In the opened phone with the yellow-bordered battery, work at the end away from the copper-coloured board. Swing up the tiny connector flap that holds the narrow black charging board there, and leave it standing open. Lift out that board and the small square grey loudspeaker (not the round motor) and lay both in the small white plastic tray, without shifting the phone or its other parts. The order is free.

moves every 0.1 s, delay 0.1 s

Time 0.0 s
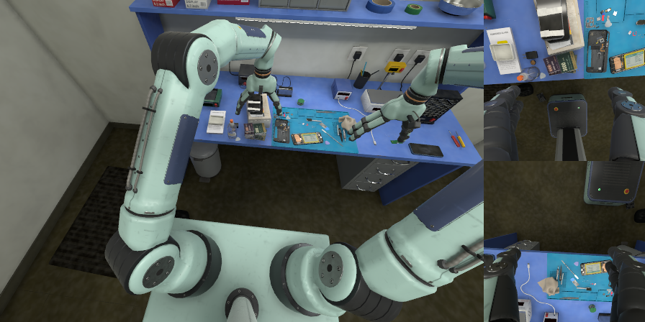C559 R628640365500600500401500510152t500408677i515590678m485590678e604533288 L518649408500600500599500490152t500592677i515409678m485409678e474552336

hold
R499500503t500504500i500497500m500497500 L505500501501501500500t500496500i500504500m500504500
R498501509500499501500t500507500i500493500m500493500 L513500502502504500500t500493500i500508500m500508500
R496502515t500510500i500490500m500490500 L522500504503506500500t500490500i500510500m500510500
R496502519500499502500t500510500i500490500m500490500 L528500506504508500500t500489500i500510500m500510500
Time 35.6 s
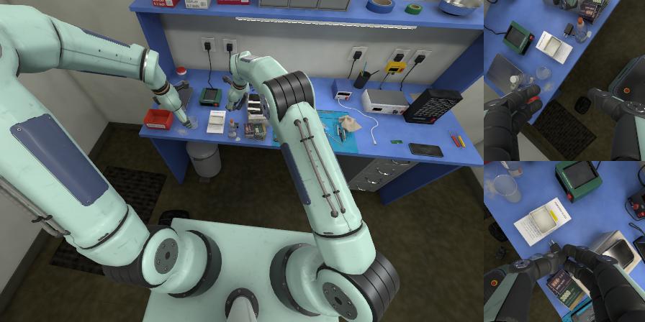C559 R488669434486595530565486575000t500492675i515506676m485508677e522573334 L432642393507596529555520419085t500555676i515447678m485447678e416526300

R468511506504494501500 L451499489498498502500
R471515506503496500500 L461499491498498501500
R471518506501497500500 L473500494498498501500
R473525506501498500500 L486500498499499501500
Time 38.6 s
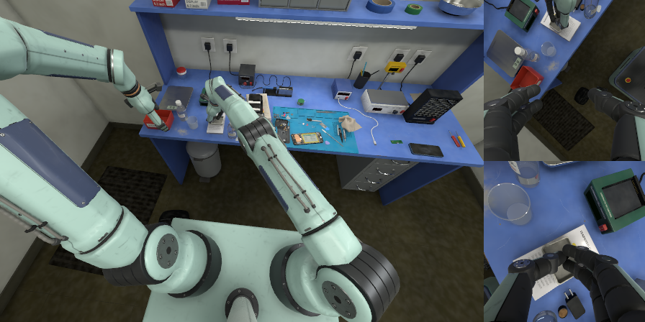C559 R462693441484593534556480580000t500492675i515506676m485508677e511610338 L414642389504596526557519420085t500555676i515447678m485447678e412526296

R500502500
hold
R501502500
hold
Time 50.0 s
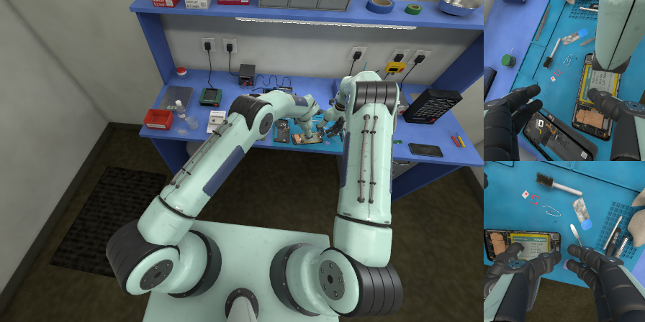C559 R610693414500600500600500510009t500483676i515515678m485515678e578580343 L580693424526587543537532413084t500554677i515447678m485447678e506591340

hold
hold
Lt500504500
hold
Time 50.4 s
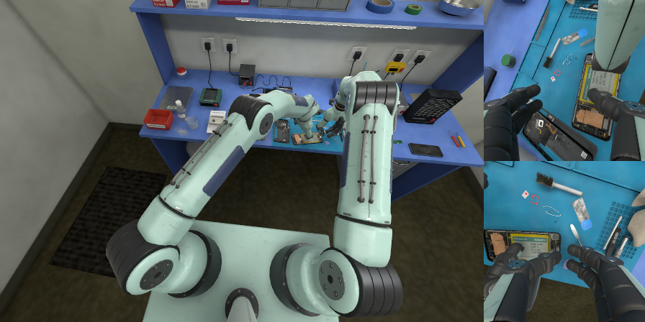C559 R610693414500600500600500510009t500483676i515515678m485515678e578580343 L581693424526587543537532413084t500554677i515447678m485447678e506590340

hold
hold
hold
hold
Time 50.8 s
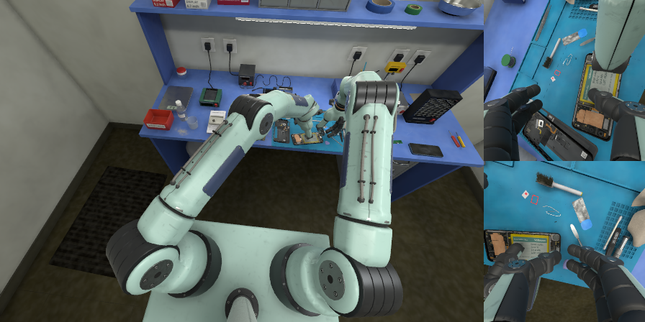C559 R610693414500600500600500510009t500483676i515515678m485515678e578580343 L581693424526587543537532413085t500555676i515447678m485447678e506590340

hold
hold
Lt500503501
R500500500
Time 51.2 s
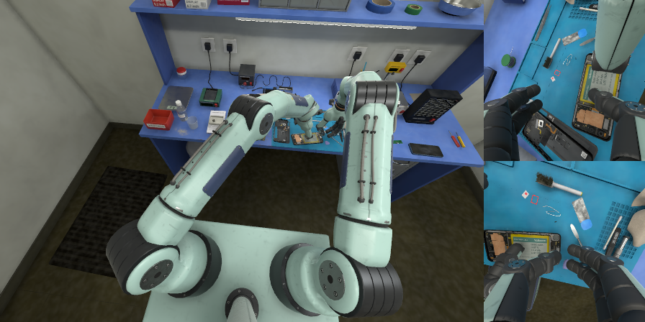C559 R610693414500600500600500510009t500483676i515515678m485515678e578580343 L581693424526587543537532413085t500555676i515447678m485447678e506590340

hold
hold
hold
L500504500
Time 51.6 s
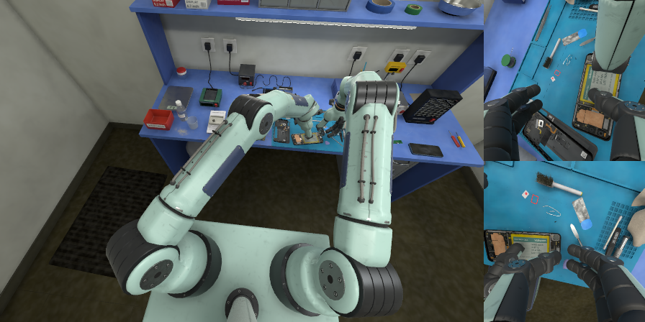C559 R610693413500600500600500510009t500483676i515515678m485515678e578580343 L581693424526587542537532413085t500555677i515447678m485447678e506590340

Lt500502500
hold
hold
hold
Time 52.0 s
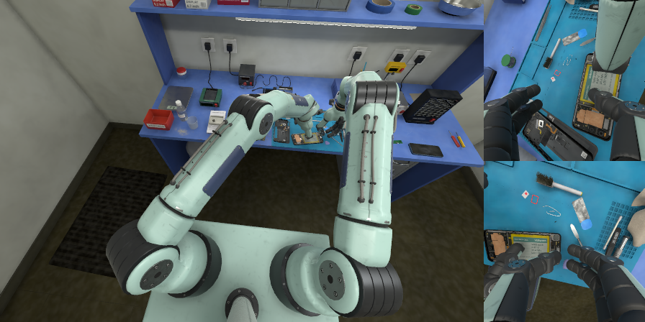C559 R610693413500600500600500510009t500483676i515515678m485515678e578580343 L581693424526587542537532413085t500555677i515447678m485447678e506591340

hold
hold
hold
Lt500501499
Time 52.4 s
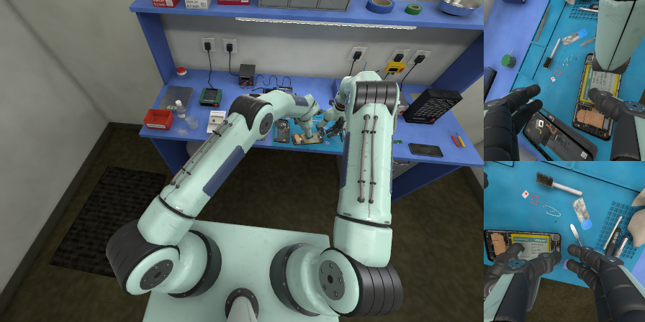C559 R610693413500600500600500510009t500483676i515515678m485515678e578580343 L581693424526587543537532413085t500555677i515447678m485447678e506591340

hold
hold
hold
hold
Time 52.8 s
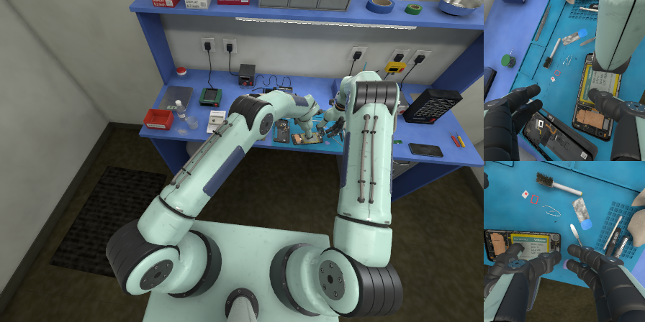C559 R610693413500600500600500510009t500483676i515515678m485515678e578580343 L581693424526587543537532413085t500555676i515447678m485447678e506591340

L500504499t500502501
hold
Lt500502501
hold
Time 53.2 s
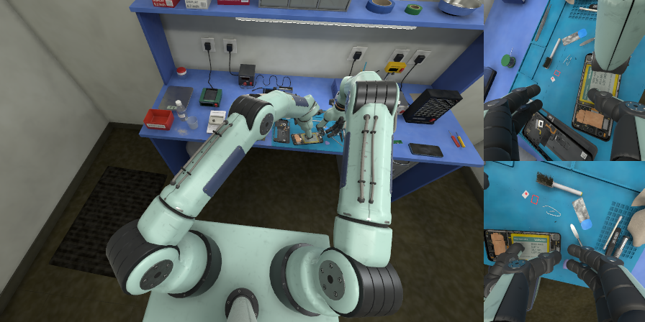C559 R610693413500600500600500510009t500483676i515515678m485515678e578580343 L581693424526587543537532413084t500554676i515447678m485447678e506591340

hold
L499504500
hold
hold
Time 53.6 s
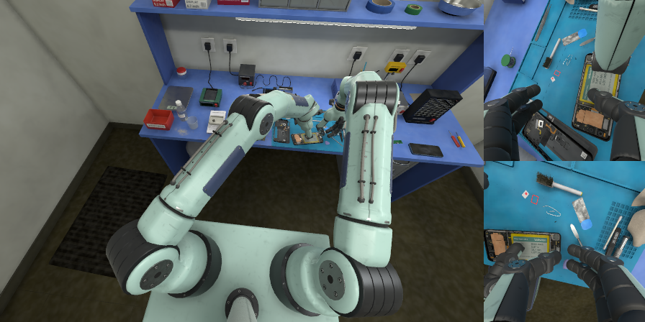C559 R610693413500600500600500510009t500483676i515515678m485515678e578580343 L581693424526587543537532413084t500554676i515447678m485447678e506591340

R500503501
R499507502
R499508502
R500507501 Lt500503501
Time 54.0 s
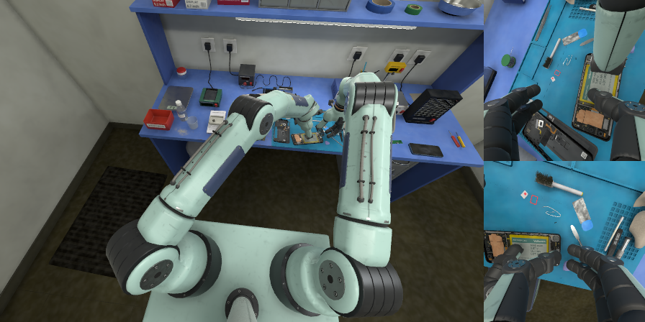C559 R610695414500600500600500510009t500483676i515515678m485515678e578581343 L581693424526587543537532413084t500554677i515447678m485447678e506591340

R501506500
R501505500
R500504500
Lt500503500
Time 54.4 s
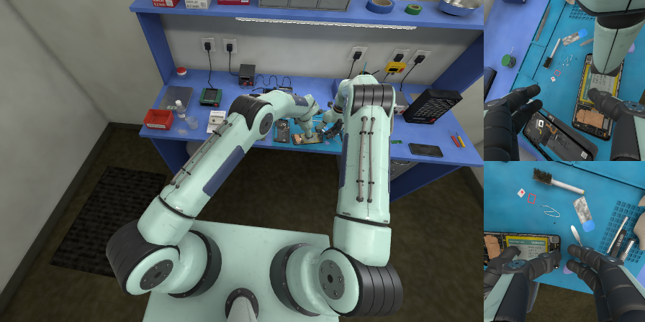C559 R610697414500600500600500510009t500483676i515515678m485515678e579583344 L581693424526587542537532413085t500554677i515447678m485447678e506591340

R501501500
hold
R503500501 L500504499
R504500501
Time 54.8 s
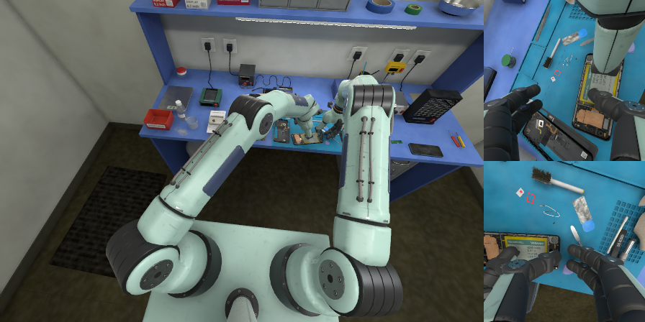C559 R610698414500600500600500510009t500483676i515515678m485515678e579584344 L581693424526587542537532413085t500554677i515447678m485447678e506591340

hold
R502499500500500499500t500502500
R501499500
Rt500504499 Lt500503499
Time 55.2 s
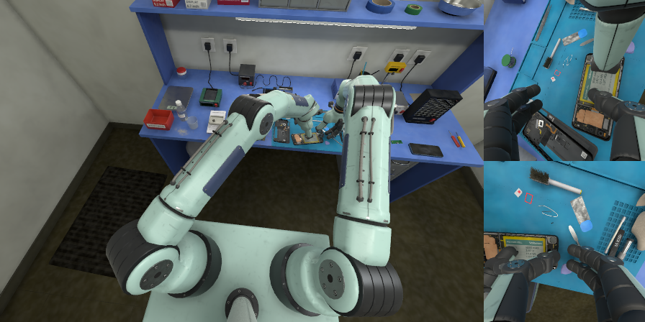C559 R611697414500600500600500510011t500481677i515515678m485515678e579584344 L581693424526587543537532413085t500555677i515447678m485447678e506590340

R501498500
hold
Rt500504498 Lt500502500
R500499500t500504498
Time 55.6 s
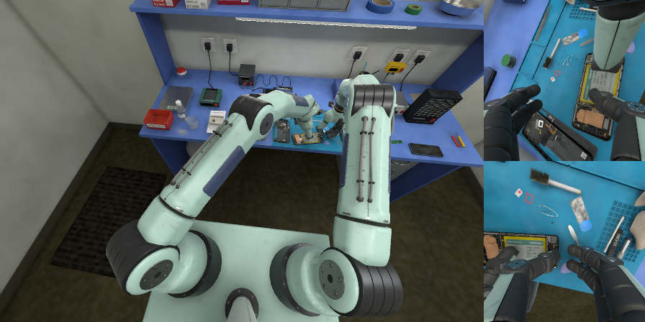C559 R611697414500600500600500510010t500482677i515515678m485515678e579583344 L581693424526587543537532413085t500555676i515447678m485447678e506591340

Rt500504498 L499504499
R501500501
R500499501t500499501 Lt500502501
R500498500t500498501
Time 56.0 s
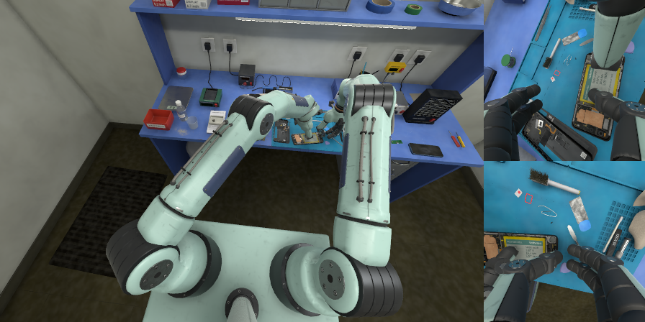C559 R611696414501600500600499510006t500486675i515515678m485515678e579583344 L581693424526587543537532413085t500555676i515447678m485447678e506590340

R500496500
R500495500 Lt500502501
R500493498
R499492495
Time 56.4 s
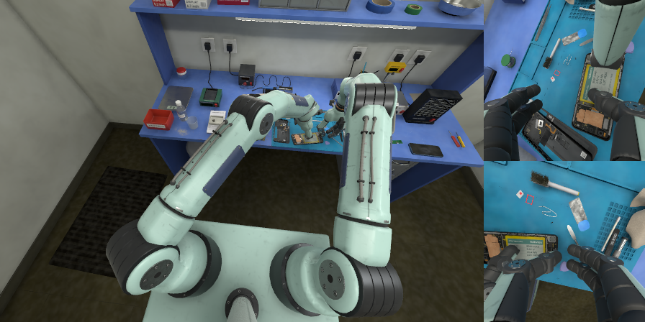C559 R611695414501600500600499510008t500484676i515515678m485515678e579582343 L581693424526587542537532413085t500555677i515447678m485447678e506590340

R499493494
R499495495 Lt500502500
R499497497
hold
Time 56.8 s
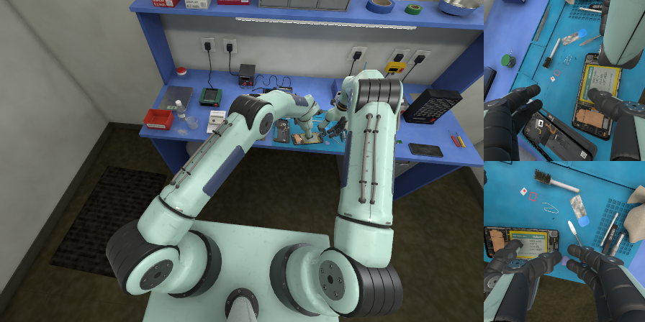C559 R611692412501600500600499510008t500484676i515515678m485515678e579578342 L581693424526587542537531413084t500554677i515447678m485447678e506590340

L500504500
hold
hold
Lt500502500
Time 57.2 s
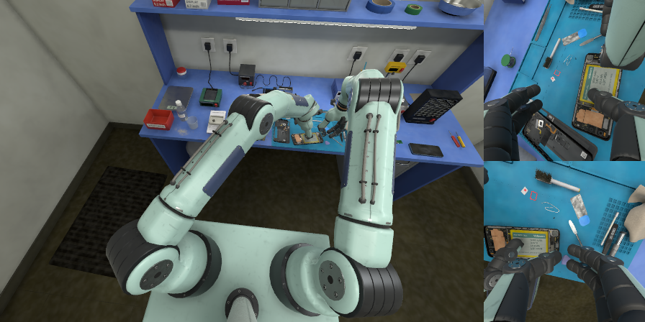C559 R611692412501600500600499510008t500484676i515515678m485515678e579578342 L581693424526587542537532413085t500554677i515447678m485447678e506591340

hold
hold
hold
hold
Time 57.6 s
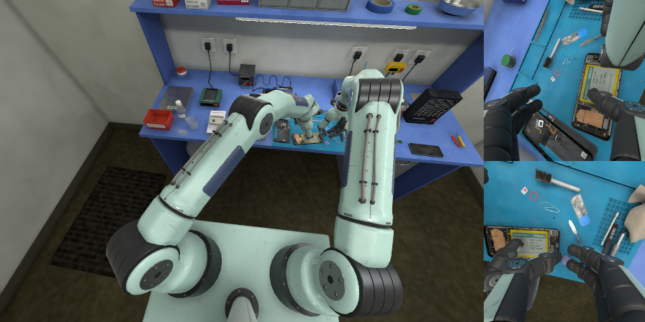C559 R611692412501600500600499510008t500484676i515515678m485515678e579578342 L581693424526587543537532413084t500554677i515447678m485447678e506591340

hold
Lt500503500
hold
hold
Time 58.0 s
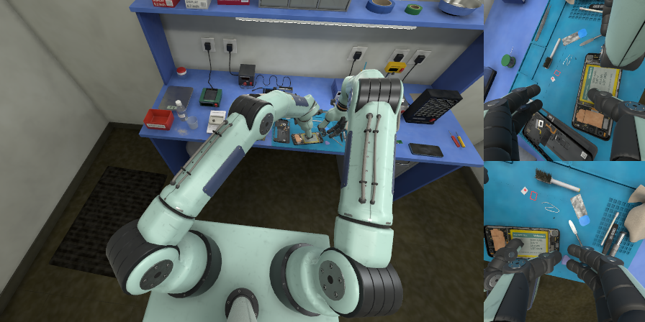C559 R611692412501600500600499510008t500484676i515515678m485515678e579578342 L581693424526587543537532413085t500554677i515447678m485447678e506591340

hold
hold
hold
hold
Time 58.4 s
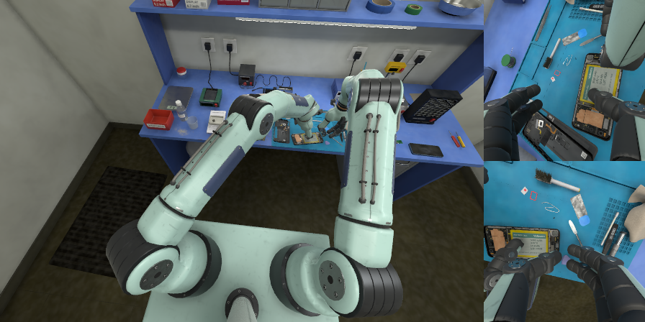C559 R611692412501600500600499510008t500484676i515515678m485515678e579578342 L581693424526587543537532413085t500555677i515447678m485447678e506591340

hold
hold
hold
hold
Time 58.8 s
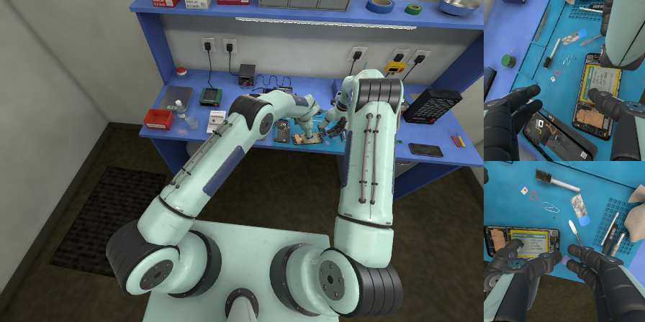C559 R611692412501600500600499510008t500484676i515515678m485515678e579578342 L581693424526587543537532413085t500555676i515447678m485447678e506591340

Lt500502500
hold
hold
hold
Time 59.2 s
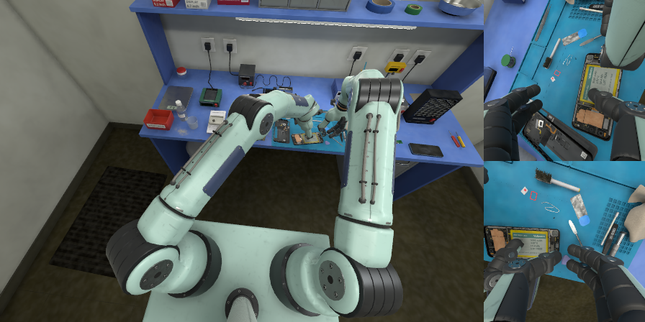C559 R611692412501600500600499510008t500484676i515515678m485515678e579578342 L581693424526587543537532413085t500555676i515447678m485447678e506591340

hold
hold
hold
hold
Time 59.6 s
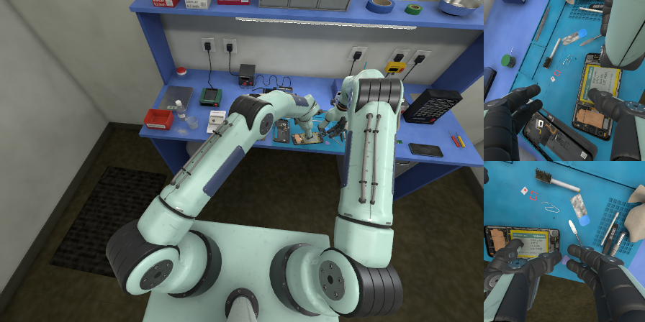C559 R611692412501600500600499510008t500484676i515515678m485515678e579578342 L581693424526587543537532413085t500555676i515447678m485447678e506591340

hold
hold
hold
hold
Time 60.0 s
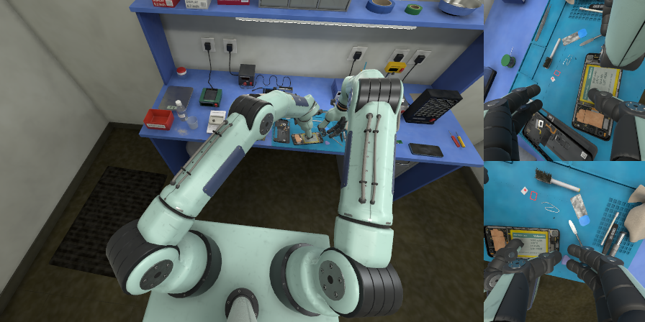C559 R611692412501600500600499510008t500484676i515515678m485515678e579578342 L581693424526587543537532413085t500555676i515447678m485447678e506591340

hold
Lt500502501
hold
hold
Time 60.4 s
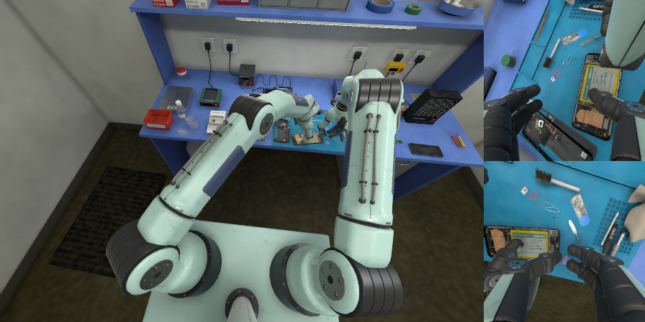C559 R611692412501600500600499510008t500484676i515515678m485515678e579578342 L581693424526587543537532413085t500555677i515447678m485447678e506591340

hold
hold
Lt500502500
hold
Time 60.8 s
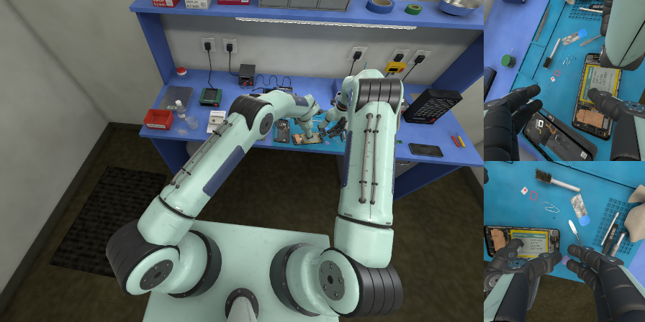C559 R611692412501600500600499510008t500484676i515515678m485515678e579578342 L581693424526587542537532413084t500554677i515447678m485447678e506591340

hold
hold
hold
hold
